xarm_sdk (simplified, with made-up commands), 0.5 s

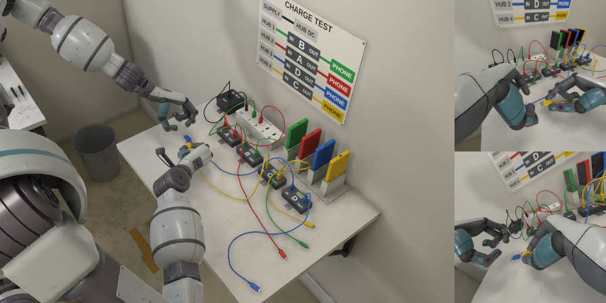R 563 170 850, 24 83 -51, 97 -25 5, 2, tips 26 41 154, 24 72 155, 9 56 79. L 578 242 880, -7 -49 -87, -99 15 -1, 14, tips 25 -34 133, 26 -82 135, 8 -54 92. Base. Camera 73 -696 1882, 41 55 -73, 80 -60 0
right.set_servo_cartesian([563.3, 169.9, 850.1, 174.3, -59.3, 80.3])
right.set_gripper_position(14)
right.move_thumb(26.3, 41.2, 153.7)
right.move_index(24.1, 71.7, 154.9)
right.move_middle(8.7, 55.6, 79.3)
left.set_servo_cartesian([578.3, 242.1, 880.3, -179.6, -29.4, -99.1])
left.set_gripper_position(97)
left.move_thumb(24.6, -33.9, 133.0)
left.move_index(25.8, -81.6, 135.1)
left.move_middle(8.5, -54.2, 92.5)
base.move(0.0, 0.0, 0.0)

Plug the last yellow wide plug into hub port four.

right.set_servo_cartesian([563.8, 168.9, 849.8, 174.4, -59.3, 80.2])
right.set_gripper_position(0)
right.move_thumb(29.2, 61.4, 147.1)
right.move_index(26.9, 53.4, 148.2)
right.move_middle(8.7, 55.1, 79.4)
left.set_servo_cartesian([579.0, 241.3, 879.3, -179.9, -29.9, -99.0])
left.set_gripper_position(94)
left.move_thumb(24.4, -33.8, 132.7)
left.move_index(25.7, -81.4, 135.1)
left.move_middle(8.5, -54.1, 92.1)
base.move(0.1, 0.0, 0.0)
